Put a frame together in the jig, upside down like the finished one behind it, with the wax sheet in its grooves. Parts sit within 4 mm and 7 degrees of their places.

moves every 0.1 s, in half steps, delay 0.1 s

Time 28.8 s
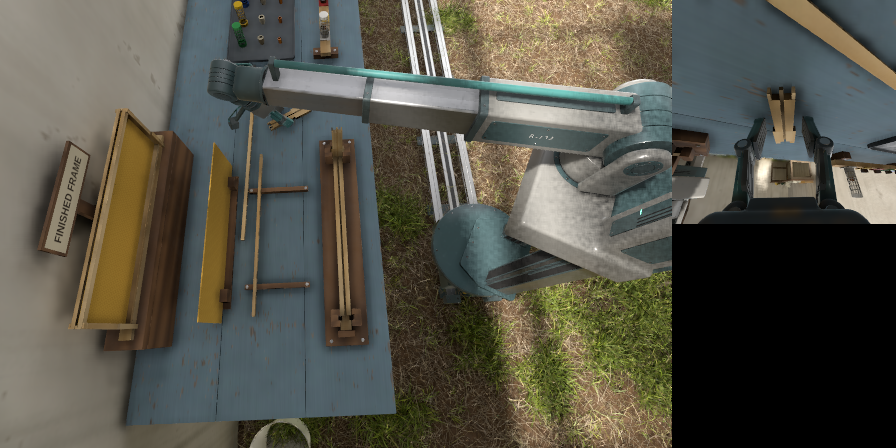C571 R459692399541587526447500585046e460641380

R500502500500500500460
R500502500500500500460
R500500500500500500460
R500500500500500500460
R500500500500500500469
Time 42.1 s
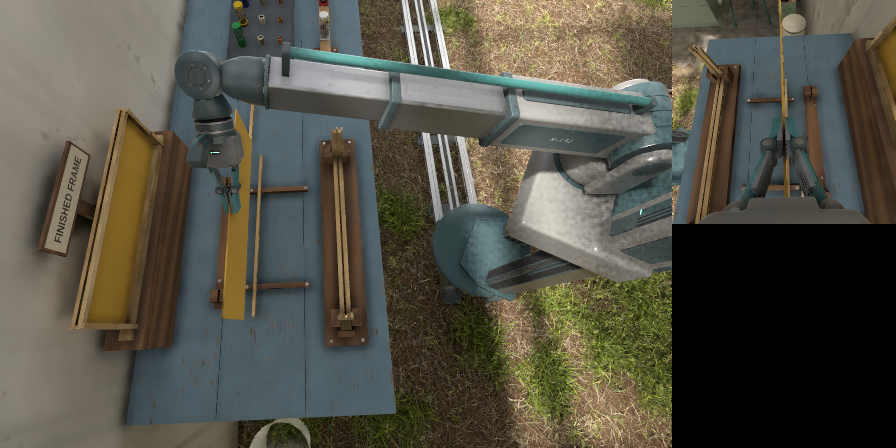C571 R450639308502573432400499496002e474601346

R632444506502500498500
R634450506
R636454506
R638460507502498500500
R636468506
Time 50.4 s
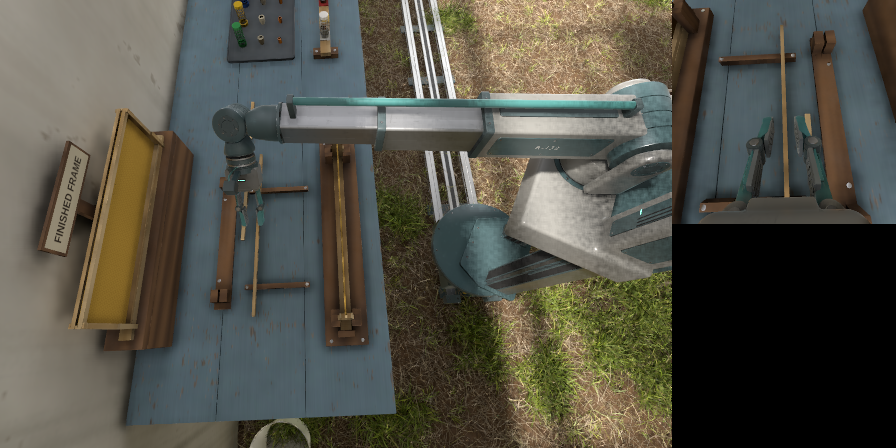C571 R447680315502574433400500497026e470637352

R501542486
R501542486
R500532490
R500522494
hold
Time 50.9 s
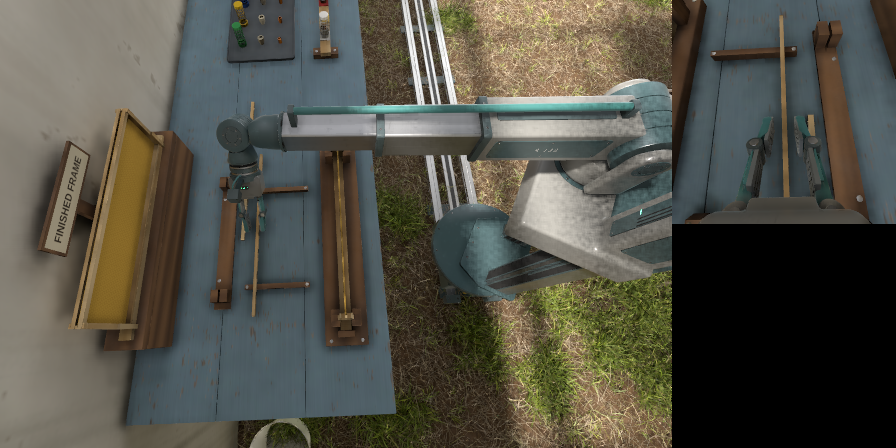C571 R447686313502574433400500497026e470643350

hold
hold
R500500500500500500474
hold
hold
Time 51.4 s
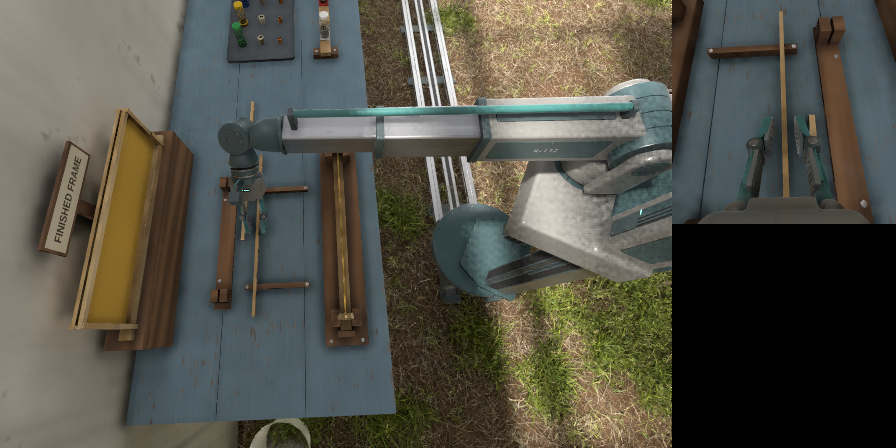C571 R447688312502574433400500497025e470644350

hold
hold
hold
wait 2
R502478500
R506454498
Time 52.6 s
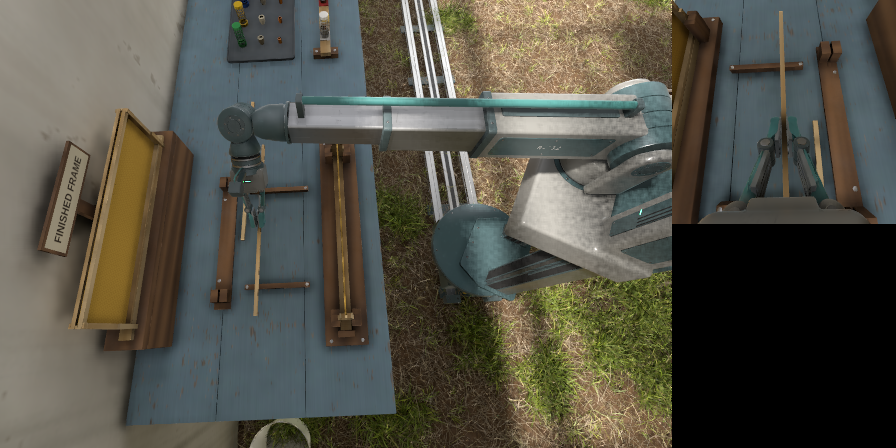C571 R452674312502575434400500497006e476632349

R618404494
R624412494502498500500
R628420494
R632428496
R632440496
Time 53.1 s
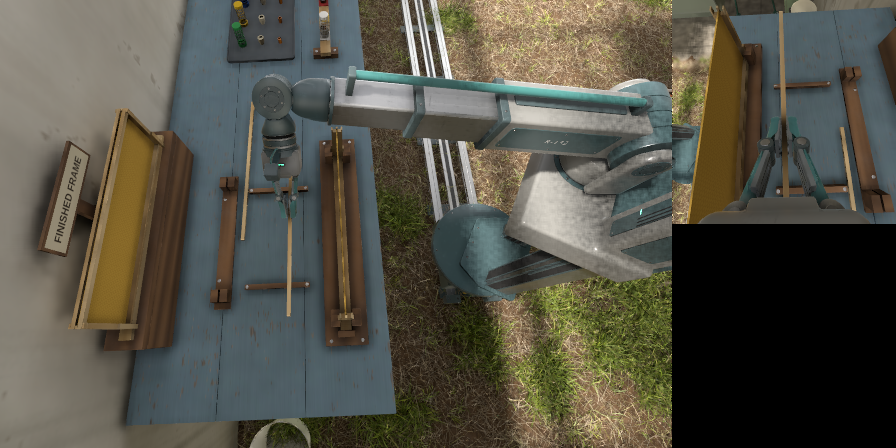C571 R475655311502575434400500497006e499615348

R622460496
R602482495
R568508497
R536524498
R514526501
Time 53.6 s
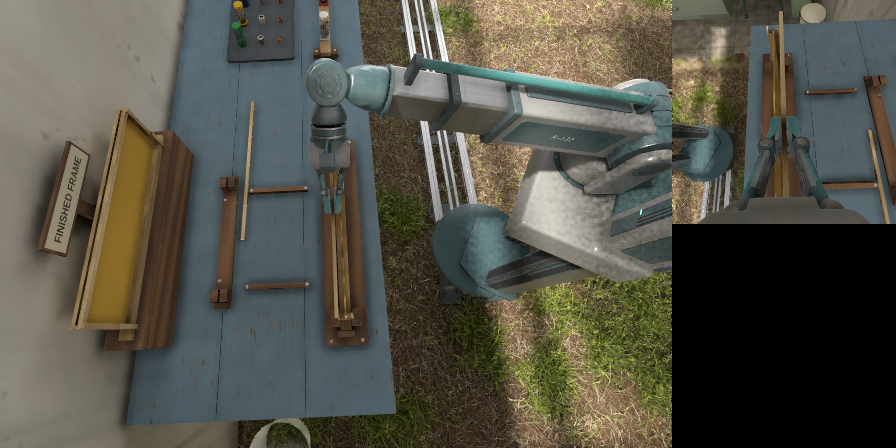C571 R498647310502575434400500496006e521609347

hold
hold
R500502500502500500500
hold
hold
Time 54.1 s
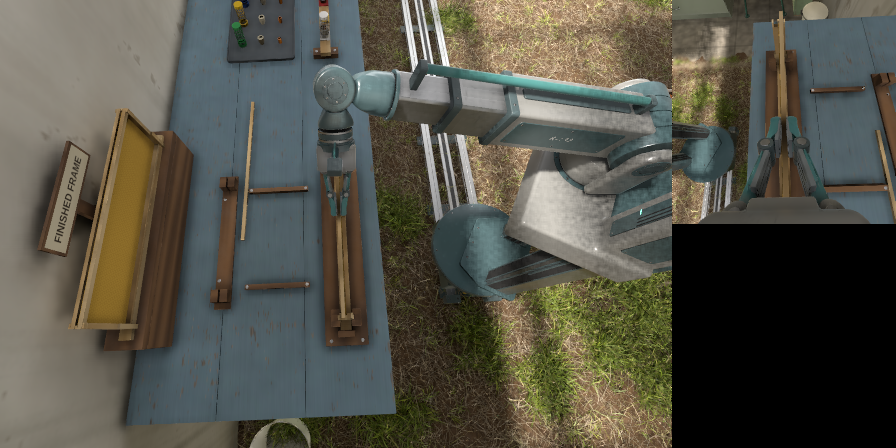C571 R500651310502575434400500496006e523612347

hold
R500500500500500502500
R500506500
R500512500
R498512500500500498500
R496508500
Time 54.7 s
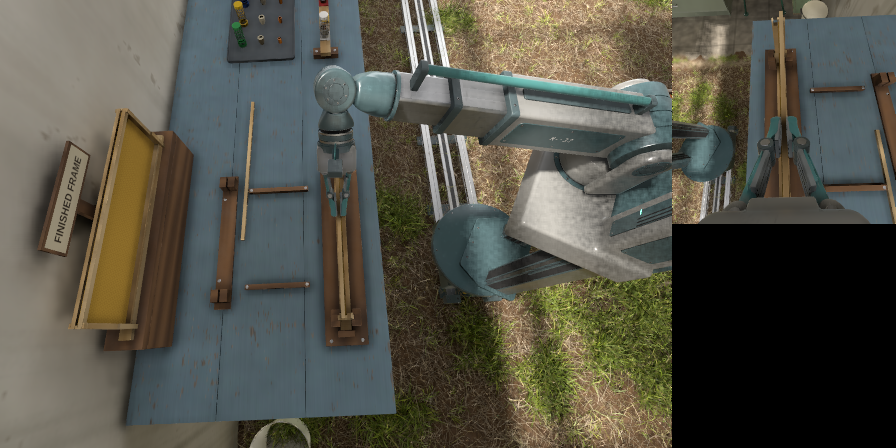C571 R500651310502576435400499496006e523613347

hold
R498500500500500498500
hold
hold
hold
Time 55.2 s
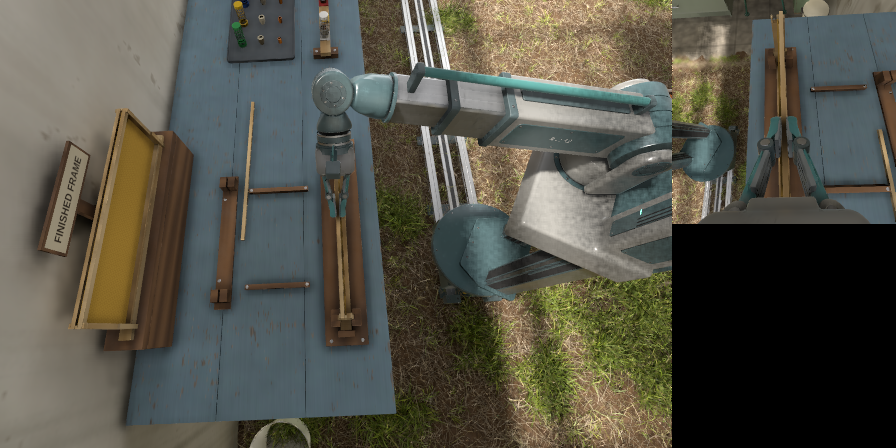C571 R499652310503576435400501496006e522613347

R500500500500500502500
R502502500500500504500
R502506500498500504500
R502510500
R500512500
R498512500498500500500
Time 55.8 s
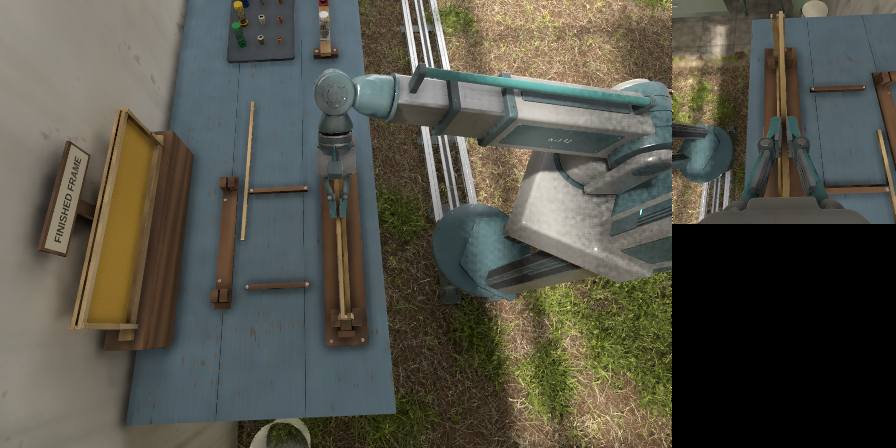C571 R499653310502575434400499496006e523614347

hold
hold
R500502500
hold
hold
hold
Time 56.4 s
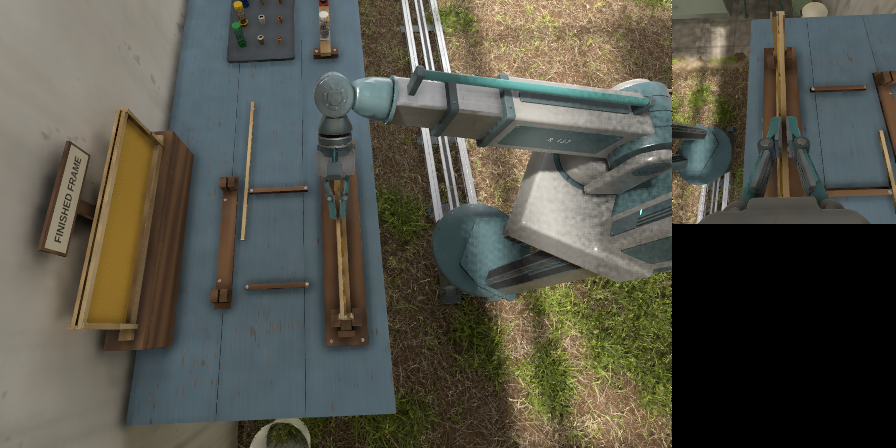C571 R499654310502575433400499496006e523616347

R500500500500500500513
hold
hold
hold
hold
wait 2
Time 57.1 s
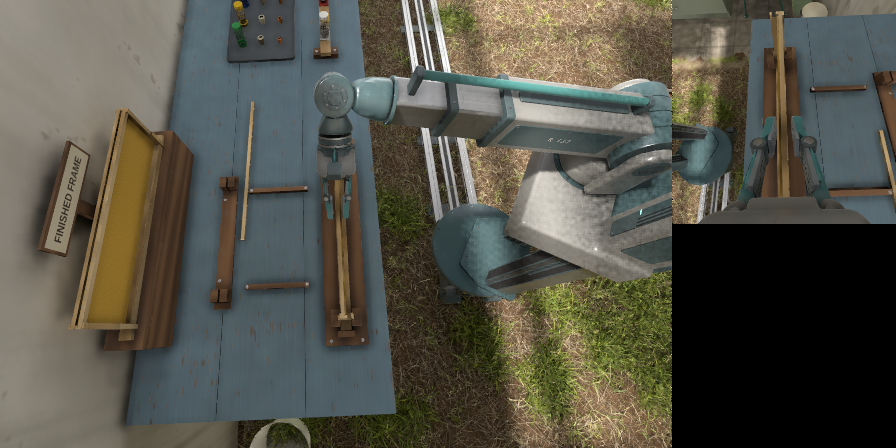C571 R499654310502575433400499496019e523616347

hold
R498480508
R491462520500500500509
R470456541
R447464560
R424486576
R408506586
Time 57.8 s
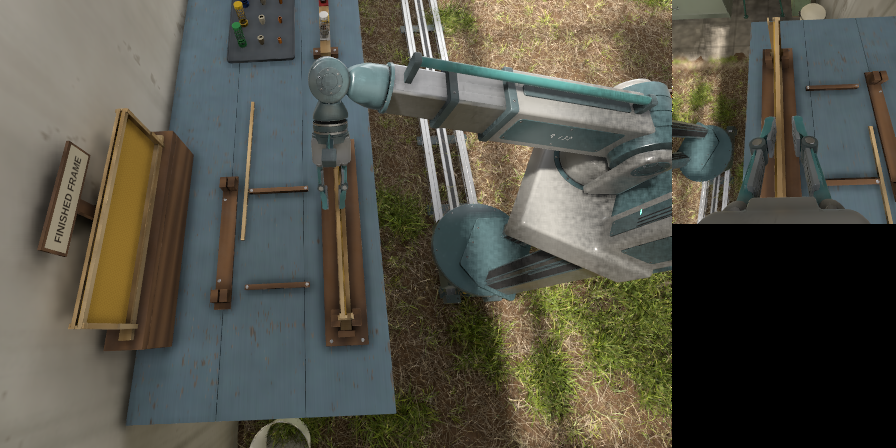C571 R496649315502575434400499496024e519611351

R400524589
R396534589498502500500
R396542587
R396548585
R398552583
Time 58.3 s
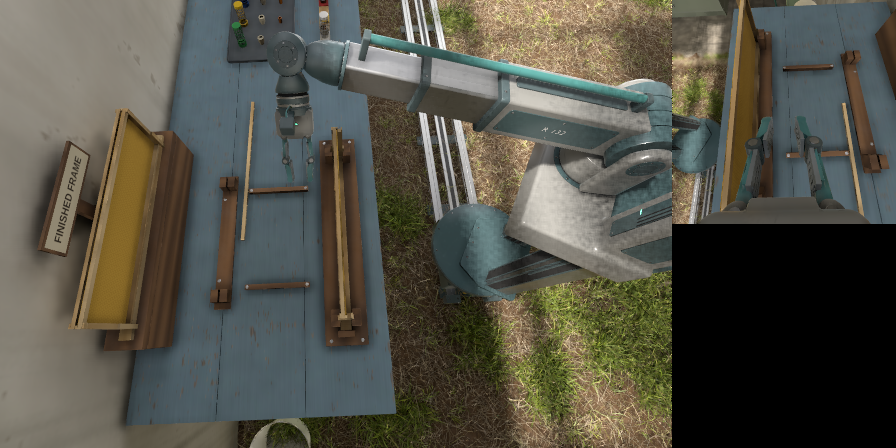C571 R477652332502574433400499497028e500614367

R398554581
R398558579
R398562577
R400566577500502498500
R400570575
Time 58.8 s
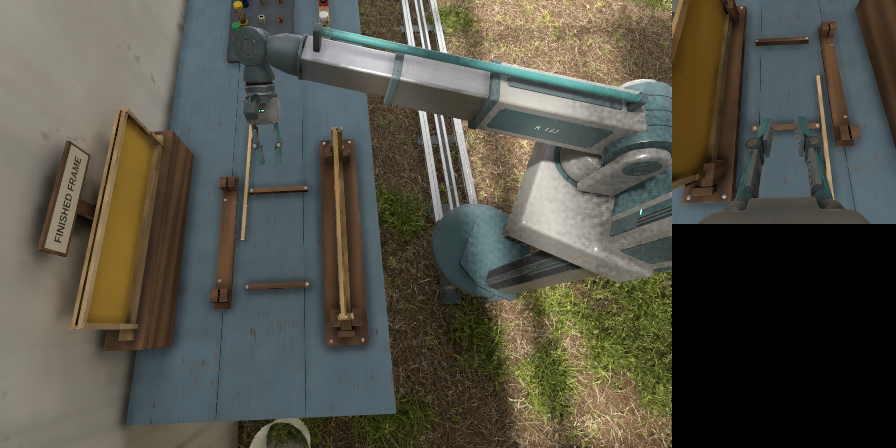C571 R457663348502574432400499497028e480623381

R405574570
R411576564
R430576547
R449568528
R471548513
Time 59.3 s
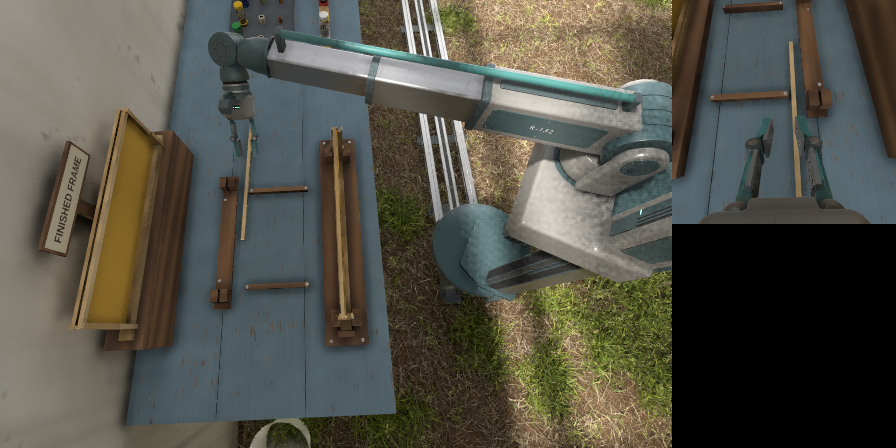C571 R439678362502573432400500497028e462636394

hold
hold
hold
hold
R500516494
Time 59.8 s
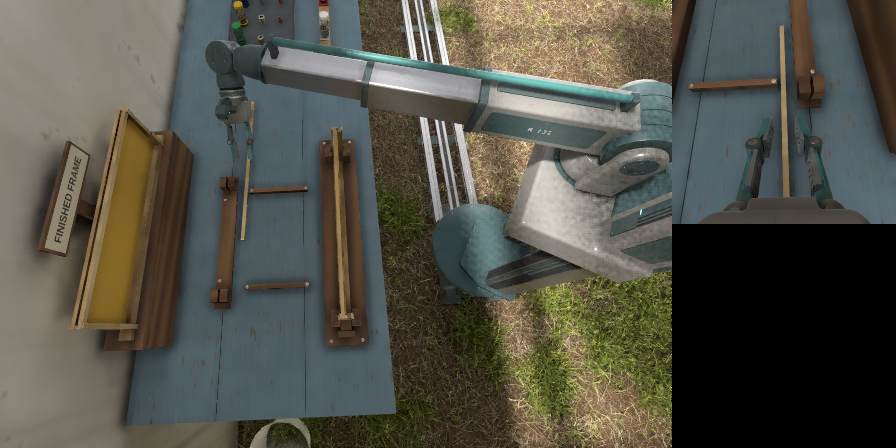C571 R435684363502574432400500498028e458641395

R500532490
R501542486
R501544486
R500532490
R500520492
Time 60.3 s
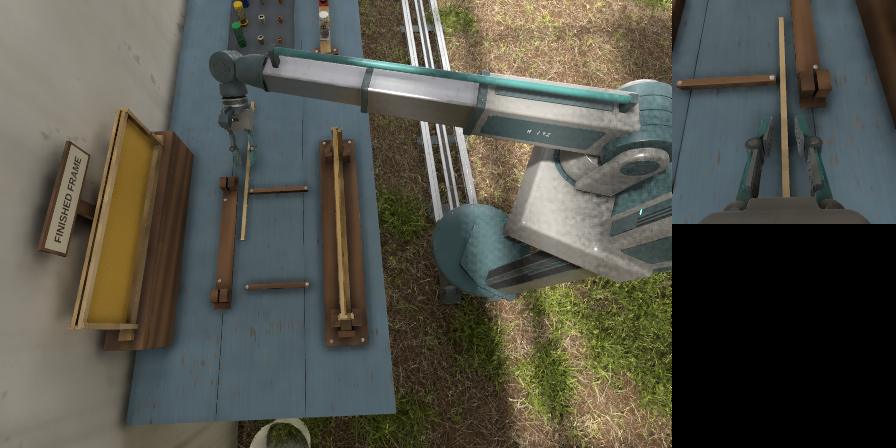C571 R435690361502574432400500498028e458646394

R500510496
hold
hold
R500500500500500500472
hold
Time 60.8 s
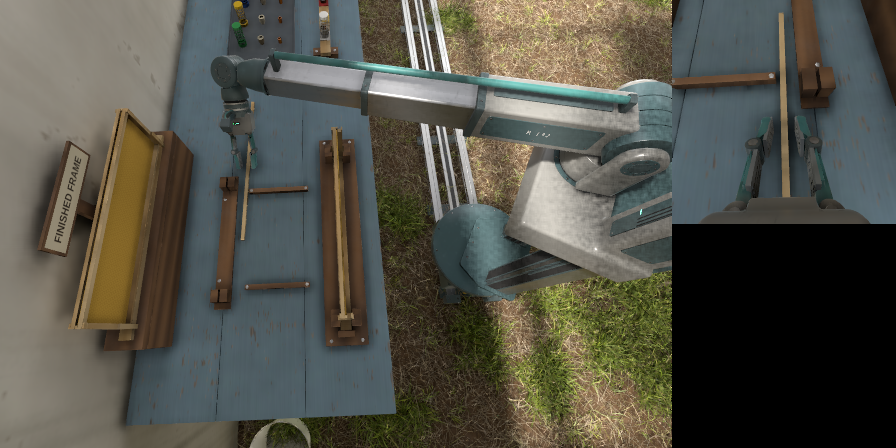C571 R435692361502574432400500498028e458648393

hold
hold
hold
hold
hold
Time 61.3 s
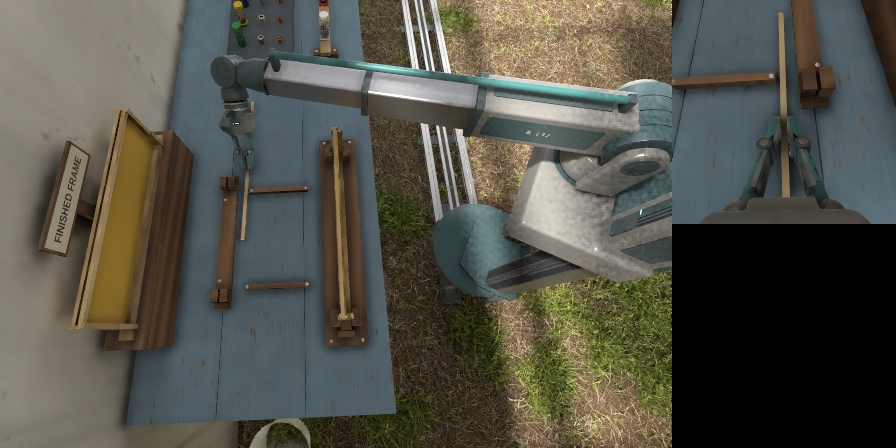C571 R435691361502574432400500498008e458648393

hold
R500480500
R500456500502500502500
R504420498512498509500
R506396496523496515500
R512384495539492528500
R514386491550488536500
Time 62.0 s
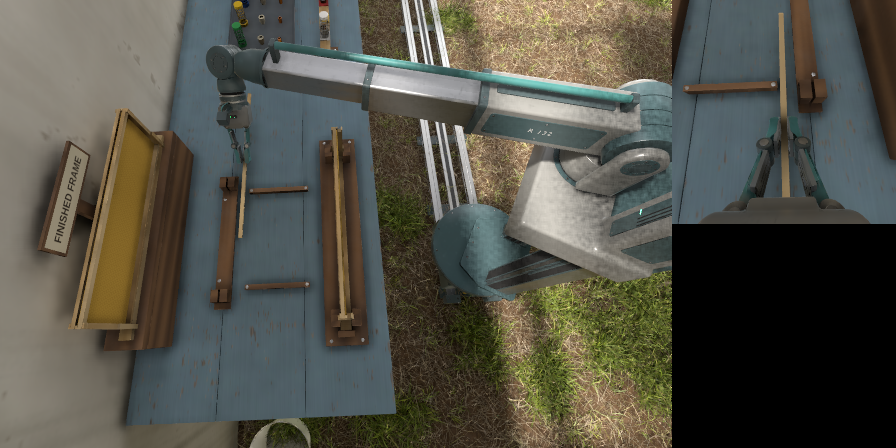C571 R435682360500577436400497497008e460638391

R521392489558482543500
R523398485562476545500
R527402483562472547500
R531406481562468547500
R537410478562464545500
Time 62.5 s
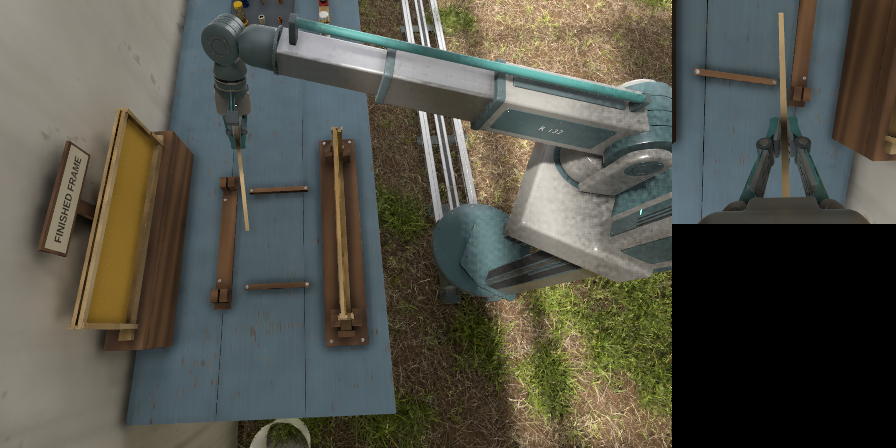C571 R439661358482593467406474479008e474611373

R541414474562460541500
R543416470560456537500
R548420468560454535500
R552424464561452533500
R558428459561450529500
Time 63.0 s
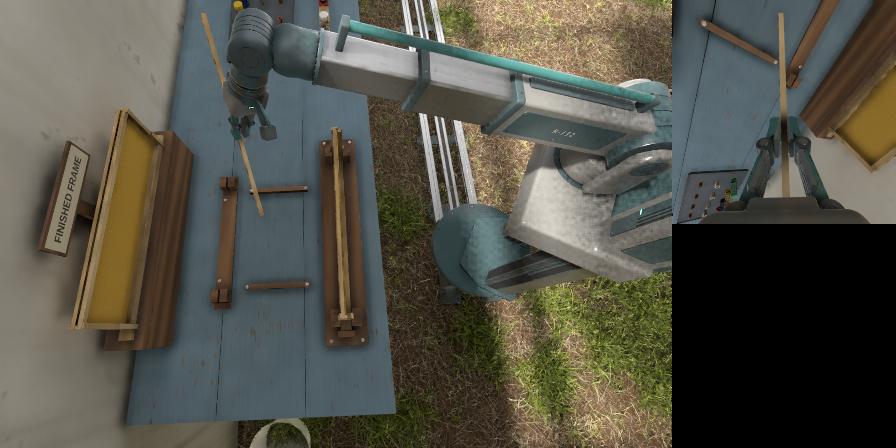C571 R447644353460592498425467443008e494597353

R562434457563450525500
R564438455563450521500
R568444451563450517500
R570448449565450513500
R575456447568450509500
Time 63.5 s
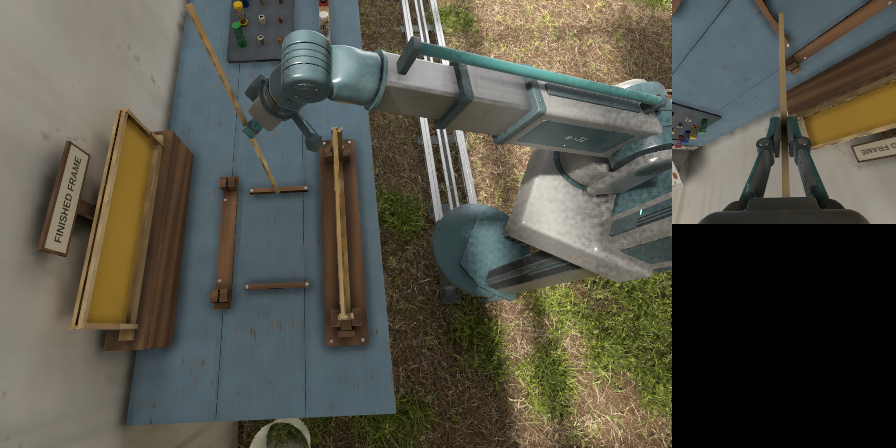C571 R459630345442580518455488411008e515593336

R577462446568452505500
R581468444570456503500
R583476442572460501500
R585486440574462500500
R585494440576466498500
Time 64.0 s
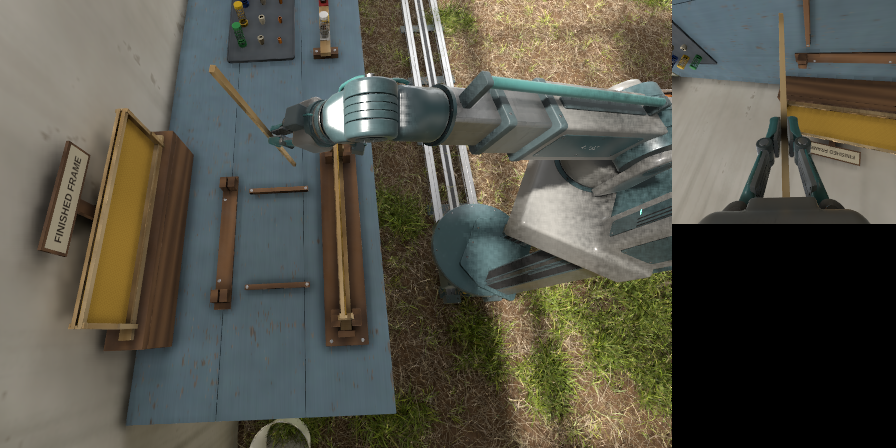C571 R474623334431565532485531406008e536594320

R587504440576472496500
R585514442578476496500
R583528442580482496500
R581540446580486498500
R574554449582490500500
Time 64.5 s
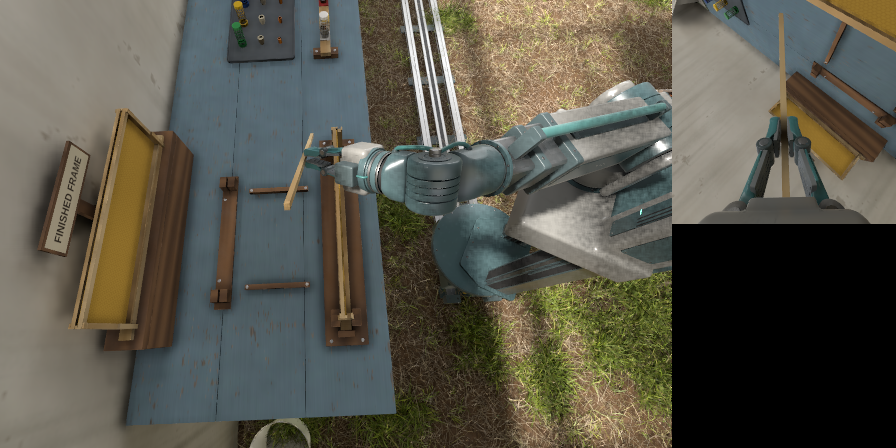C571 R491624322425546548503575434008e556605304

R568566453580494504500
R558580459578498506500
R548592466574502510500
R535602476560504509500
R525606483544504508500
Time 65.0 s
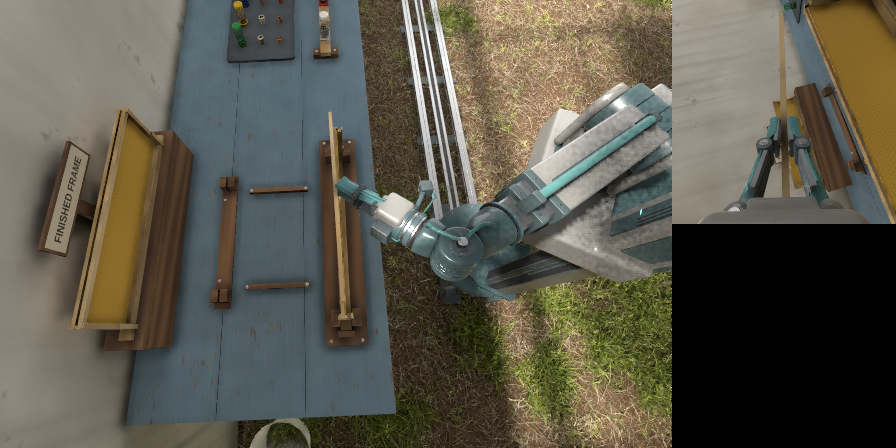C571 R504637313423514562504598482008e569631292

R515592489526502505500
R506572494
R502546498
hold
hold
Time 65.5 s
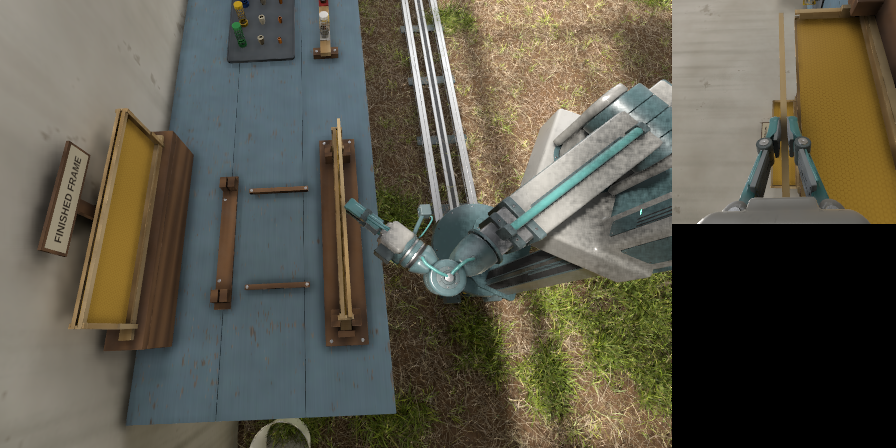C571 R507654310423498564499600503008e571651288

hold
hold
R500502500498502498500
R500504498
hold
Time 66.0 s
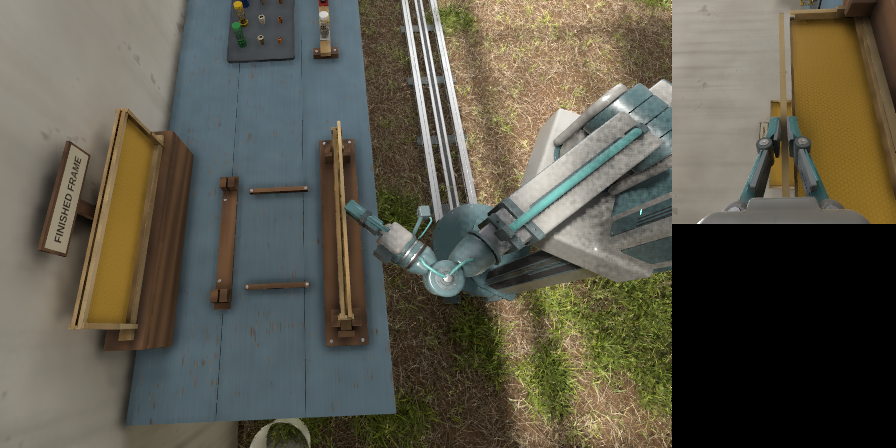C571 R507655310423499564500600502008e571652288

R500504498
R500508500
R500510500
R498508500
hold
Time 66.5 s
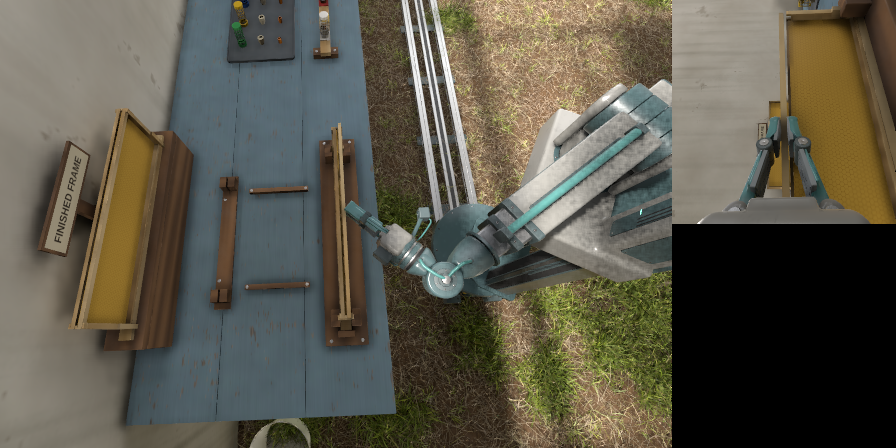C571 R507657310424499565500600502008e570653288

R498502500
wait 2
R500506500
R500510500498500500500
R500514500
R500512500496500500500
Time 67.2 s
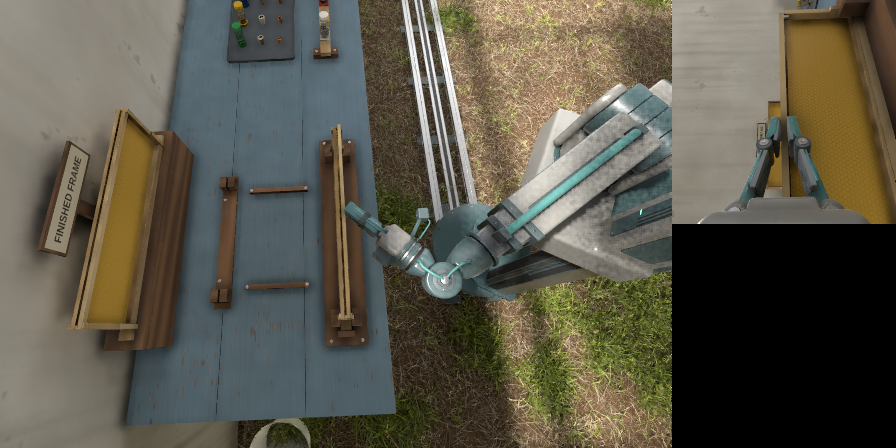C571 R507658310424499565500600501008e570654288

hold
R500504500
hold
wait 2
R500500500500500500513
hold
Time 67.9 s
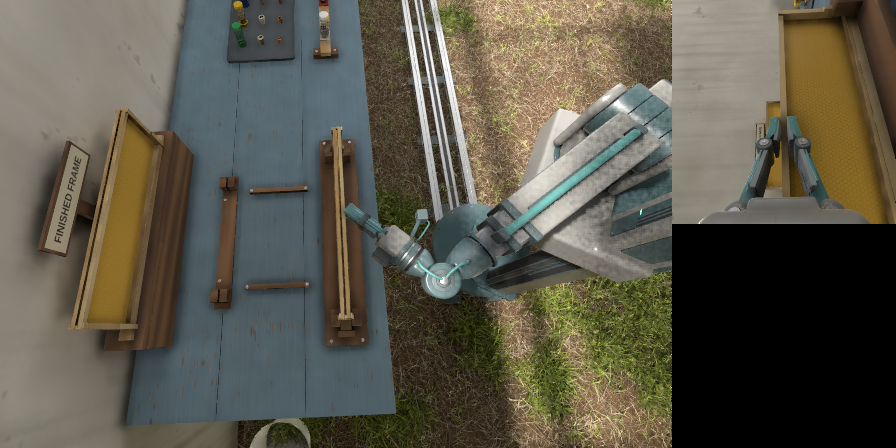C571 R507659310424501565501600500008e570654288

hold
hold
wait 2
R502500498
R512500491
R523498481500500500540
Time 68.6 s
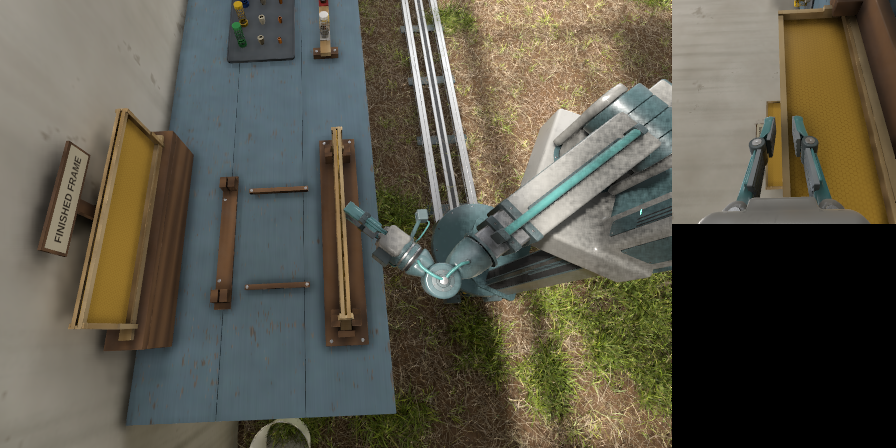C571 R507659310424501565500600500021e570654288

R531480475500500500540
R531456473500500500540
R527426477500500500540
R523404481500500500540
R519396485500500500540
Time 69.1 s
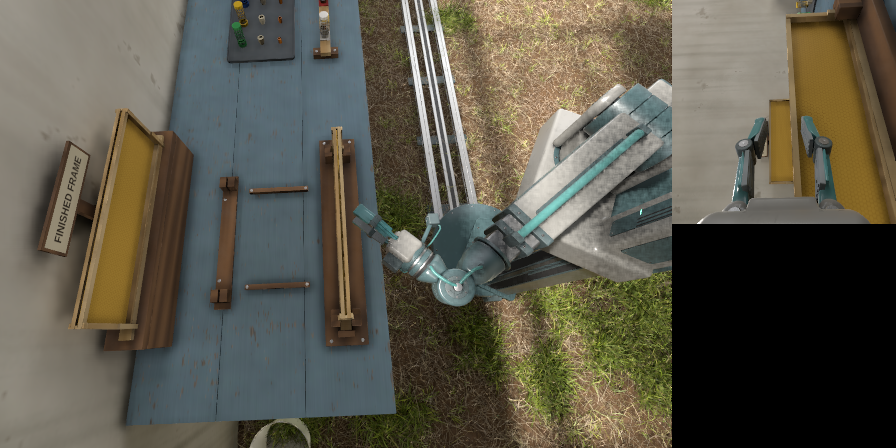C571 R512654306424501565501600500051e575650285

R513400489500500500533
R508420494
R504442498
hold
R500484500
